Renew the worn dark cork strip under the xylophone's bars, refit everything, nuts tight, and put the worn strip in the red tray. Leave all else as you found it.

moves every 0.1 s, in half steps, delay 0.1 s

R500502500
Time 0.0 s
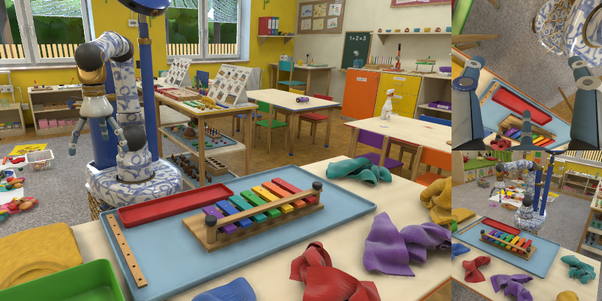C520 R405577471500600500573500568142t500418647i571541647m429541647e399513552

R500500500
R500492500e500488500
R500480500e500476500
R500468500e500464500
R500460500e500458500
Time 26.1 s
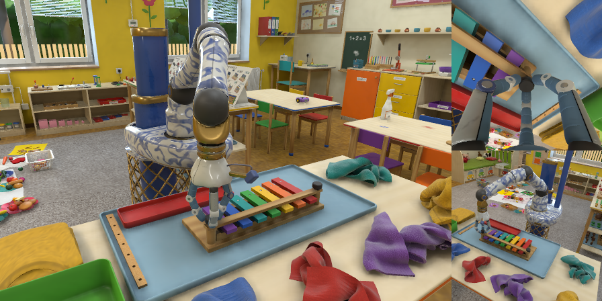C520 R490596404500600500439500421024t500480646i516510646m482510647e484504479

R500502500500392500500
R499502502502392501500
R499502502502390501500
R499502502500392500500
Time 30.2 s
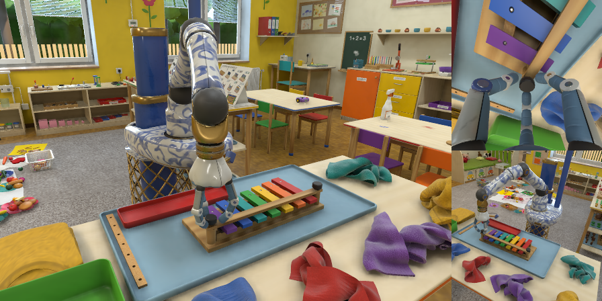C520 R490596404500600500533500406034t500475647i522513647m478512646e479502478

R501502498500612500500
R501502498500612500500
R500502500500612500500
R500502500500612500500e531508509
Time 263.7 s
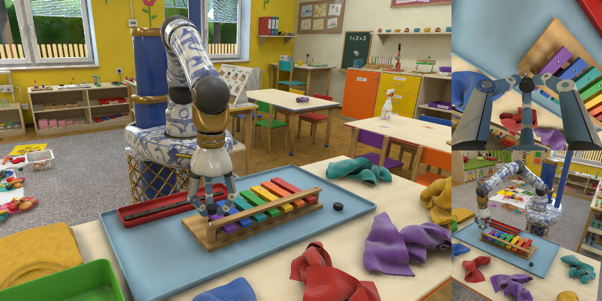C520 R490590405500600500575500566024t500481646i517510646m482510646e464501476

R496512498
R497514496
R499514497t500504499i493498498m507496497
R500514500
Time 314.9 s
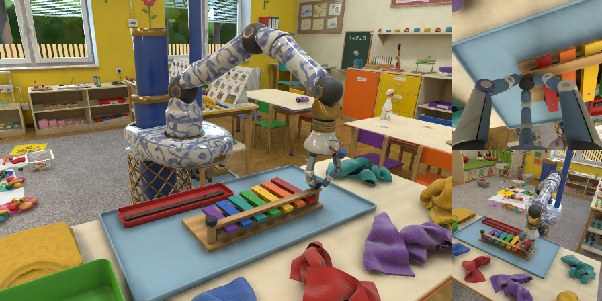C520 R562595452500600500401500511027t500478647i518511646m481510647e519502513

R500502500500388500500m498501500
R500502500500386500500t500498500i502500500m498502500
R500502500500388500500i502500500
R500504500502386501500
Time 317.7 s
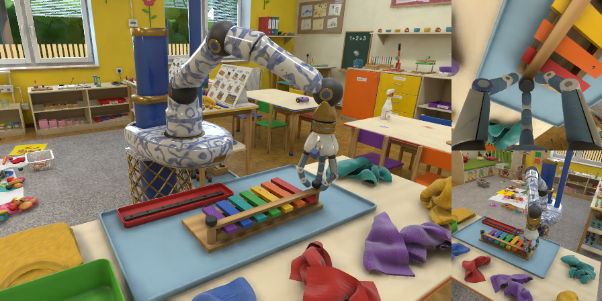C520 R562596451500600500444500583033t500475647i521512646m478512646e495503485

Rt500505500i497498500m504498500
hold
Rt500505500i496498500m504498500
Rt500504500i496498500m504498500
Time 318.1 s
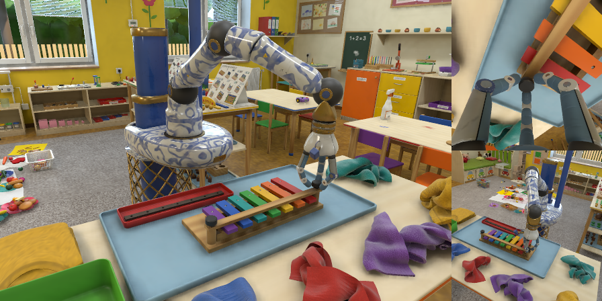C520 R562596451500600500444500583027t500479647i519510646m481511647e495503485

Rt500501500i499500501m501500500
Rt500504498i497499499m505497498
Rt500505497i495498497m506496496
Rt500507498i494497497m508495497
R500502500500522500500t500506498
R500502500500566500500i495497498
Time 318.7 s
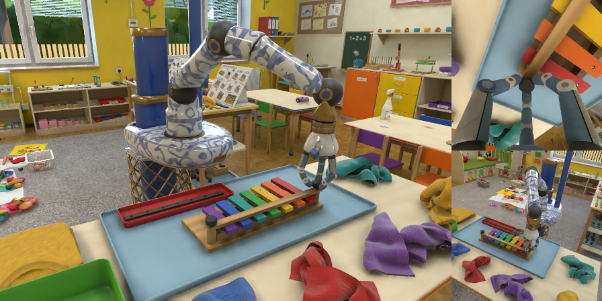C520 R562596451500600500449500586024t500481647i517510646m482511647e495503485

R499502502500596500500t500505498i496498499m505496498
R499502502500606500500
R499502502500608500500i494498498m506495497
R500502500500608500500t500506497i494497497m507494496
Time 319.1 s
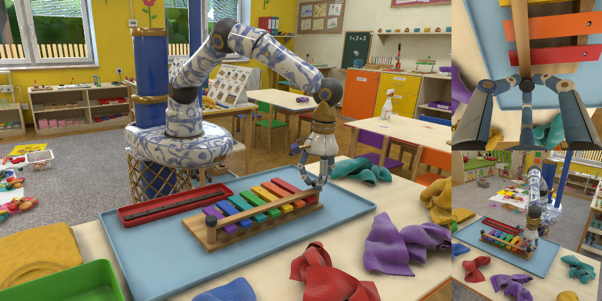C520 R562596451500600500522500598024t500481647i517509646m483511647e498501489

R500502500500606500500i493497497
R500502500500606500500
R500502500500608500500m506494497
R500502500500608500500
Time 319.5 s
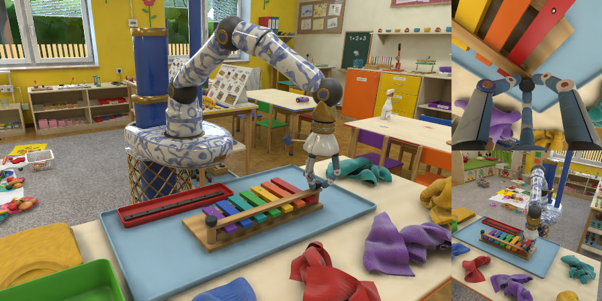C520 R562596451500600500585500553023t500481646i517509646m483511646e502499493

R500502500499608502500
R500502500499606502500
R500502500500606500500
R500500500500608500500
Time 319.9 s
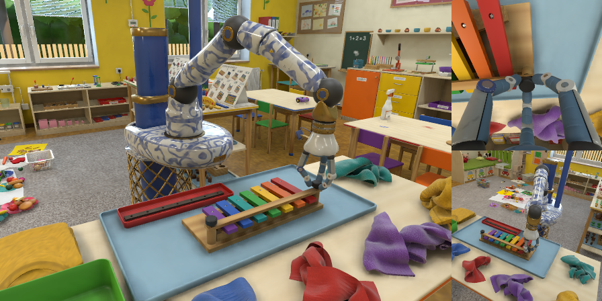C520 R562596451500600500597500477024t500481646i517509646m483511646e506499498

R502502501500608500500
R501502498500606500500
R501500498498606499500
R501502498497606501500
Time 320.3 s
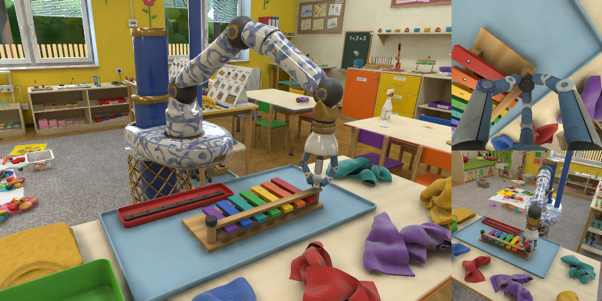C520 R562596451500600500551500414024t500480647i517509646m483510646e509499502

R500502500500606500500
R501500498500608500500
R501500498500608500500
R501502498498608499500
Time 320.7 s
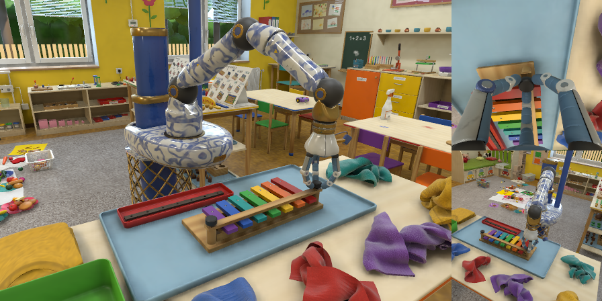C520 R562596451500600501475501403024t500480647i517509646m482510647e513500506

R500502500498608499500
R500500500500606500500
R500502500500608500500
R498502499500606500500t500507498i494498498m507493497
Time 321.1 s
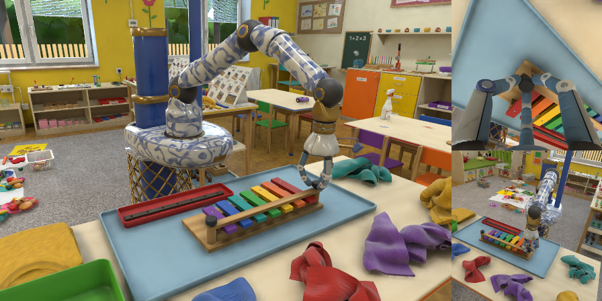C520 R562596451500600501413500451023t500481646i516509646m482510647e517502510

R498500499500606500500
R498502499499608502500
R500502500499608502500
R500502500498608499500
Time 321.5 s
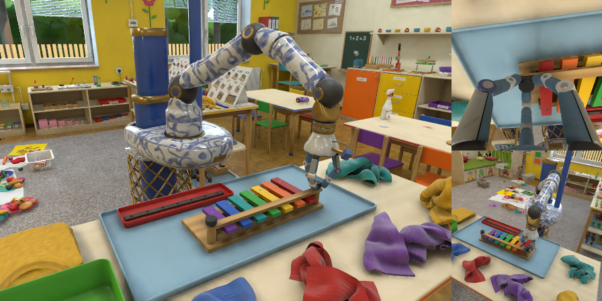C520 R562596451500600501404499528024t500481647i516510646m482510647e521504513

R500502500498584499500
R500502500500542500500
hold
Rt500505498i496497498m507494496
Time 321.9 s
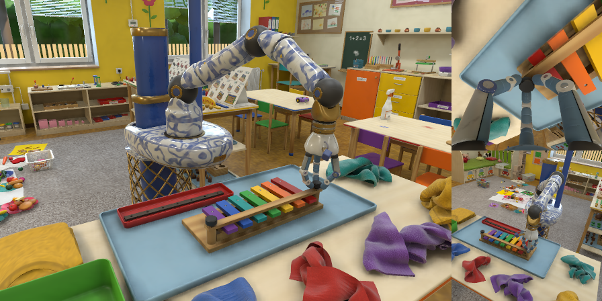C520 R562596451500600501421500561024t500481647i516510646m482510647e522505515

Rt500504498i497498498m506495497
Rt500502499i498499499m503497498
R500502500500496500500t500501500i499500500m500500501
R500502500500484500500t500499500i500501500m499500500
R500502500500464500500t500498500i501501500m499501500
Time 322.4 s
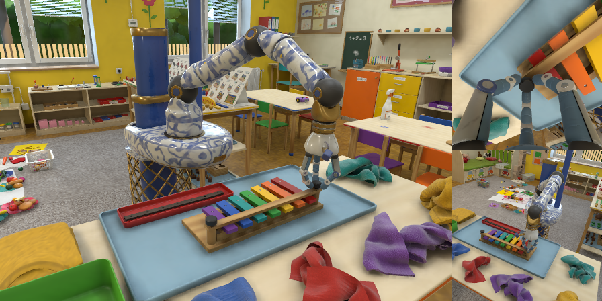C520 R562596451500600500418500557026t500480647i517511647m480511648e522505515

R500502500500438500500t500498500i502501500m498501500
R498502499500412500500t500497500i503501500m498502500
R500502500500396500500t500496500i504501500m497502500
R500502500500390500500m499501499
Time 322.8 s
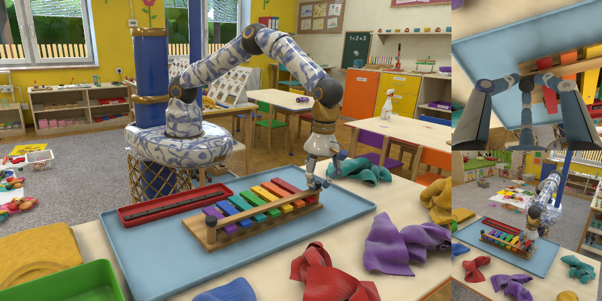C520 R562596451500600500400500502032t500477647i520512647m478512648e519503512

R499502502500388500500
R499502502500388500500
R500502500500388500500
R500502500502390501500e485494486
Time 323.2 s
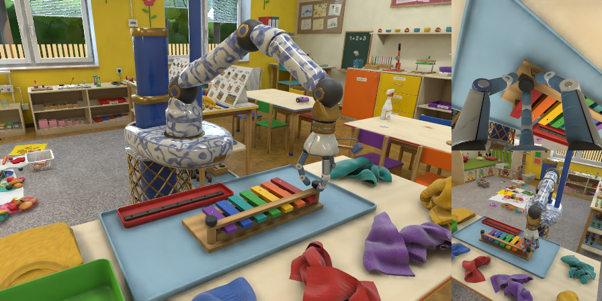C520 R562596451500600500431500427035t500475647i522513647m478512647e515501508

R500502500502388501500
R500502500500388500500
R498502499500390500500
R499502502500388500500
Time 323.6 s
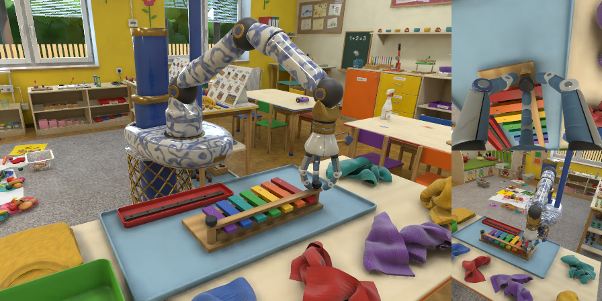C520 R562596451500600500507500400035t500475647i522513647m478512647e512500504

R499502502502388501500
R499502502502388501500
R500502500502390501500
R500502500500390500500
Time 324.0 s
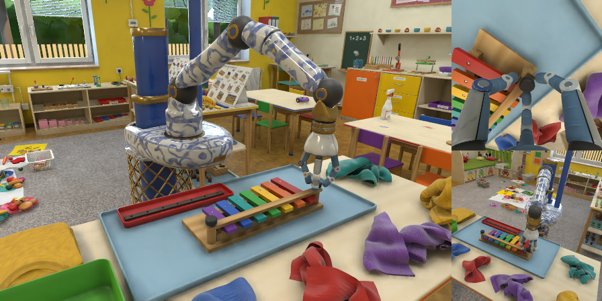C520 R562596451500600500578500438035t500475647i522513647m478512647e508499500

R498502499501388498500
R498502499502388501500
R498502499502390501500
R500504500500388500500
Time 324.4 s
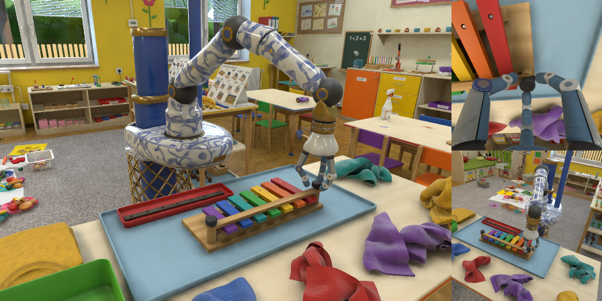C520 R562596451499600501599500515035t500475647i522513647m478512647e504499495

R500502500500388500500
R500502500500388500500
R500502500501390498500
R500502500501388498500
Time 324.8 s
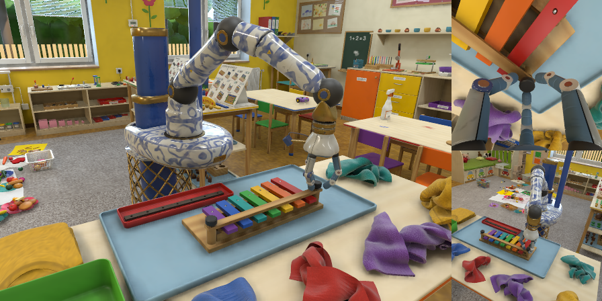C520 R562596451500600500555500583035t500475647i522513647m478512647e500500491

R500502500500390500500
R500504500500390500500
R500502500500414500500
R500502500500456500500
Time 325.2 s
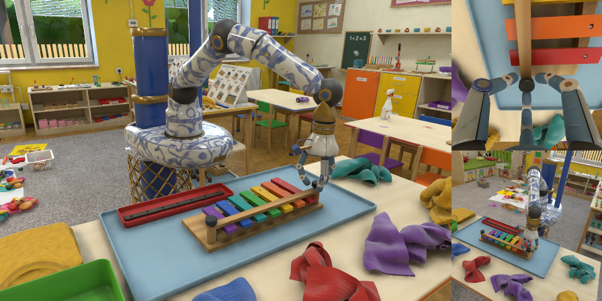C520 R562596451500600500483500599035t500475647i522513647m478512647e496502487

hold
R500502500
hold
Rt500506499i496497500m505498500
hold
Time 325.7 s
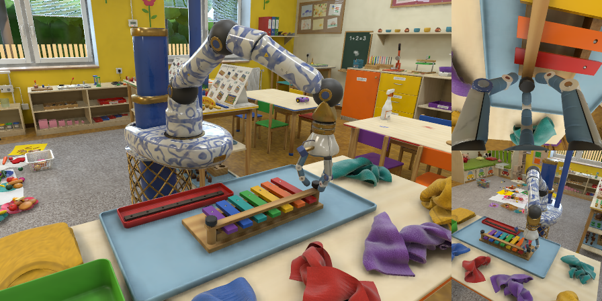C520 R562596451500600500478500598034t500475647i522513647m478512647e496502486

Rt500506500i495497500m505497500
Rt500501499i498499499m501499499
Rt500503498i495498497m505497497
hold
R500502500500524500500t500504499i495497498m505497498
